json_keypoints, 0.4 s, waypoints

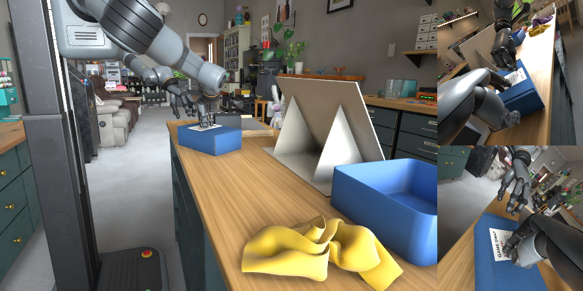R 393 -71 898, 2 18 -98, 9 98 18, 0, tips 15 47 121, 24 50 124, 6 51 124, -13 52 121. L 333 86 910, 4 -23 -97, -59 78 -21, 59, tips 18 -28 122, 29 -104 124, 6 -105 125, -13 -40 66. Base. Camera 194 -1040 1096, 25 93 -27, 97 -26 -1
{"right": {"points": [390.5, -92.2, 1015.9, 392.2, -80.8, 896.1, 394.1, -61.2, 899.6], "thumb": [14.9, 47.4, 120.7], "index": [23.8, 50.3, 124.5], "middle": [5.6, 50.8, 124.1], "ring": [-13.0, 51.8, 120.9]}, "left": {"points": [328.5, 113.6, 1026.7, 309.5, 116.5, 901.8, 356.5, 54.7, 918.5], "thumb": [18.1, -28.4, 121.9], "index": [28.8, -103.9, 124.2], "middle": [5.6, -104.5, 124.5], "ring": [-13.1, -40.4, 66.4]}, "base": [0.0, 0.0, 0.000]}

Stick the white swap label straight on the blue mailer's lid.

{"right": {"points": [393.9, -88.0, 1004.3, 393.7, -76.3, 884.4, 394.0, -56.6, 888.0], "thumb": [23.0, 78.4, 101.2], "index": [21.8, 28.0, 111.6], "middle": [5.6, 39.4, 117.2], "ring": [-13.5, 52.2, 120.9]}, "left": {"points": [353.6, 221.2, 1039.4, 336.9, 203.8, 915.3, 382.4, 144.6, 943.0], "thumb": [18.3, -28.4, 122.0], "index": [28.8, -103.4, 124.7], "middle": [5.6, -104.9, 124.5], "ring": [-13.2, -40.4, 66.5]}}
